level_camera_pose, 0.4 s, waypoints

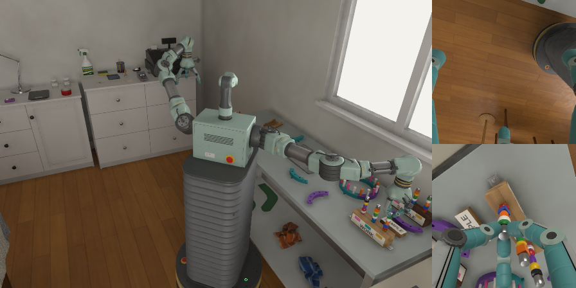R 747 885 1013, 0 100 0, -82 0 58, 9, tips 0 -12 146, 11 5 145, -11 6 145. L -173 645 1998, 0 100 0, 94 0 -34, 142, tips 0 82 147, 71 -41 147, -71 -41 147. Base. Camera 1044, 1 49 87, 100 -2 0
R687721503500600500418500558009t500500500i500500500m500500500 L457661750500600500594500466142t500500500i500500500m500500500 B500500500

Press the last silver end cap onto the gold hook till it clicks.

R687718503500600500418500558017t500495500i504502500m496502500
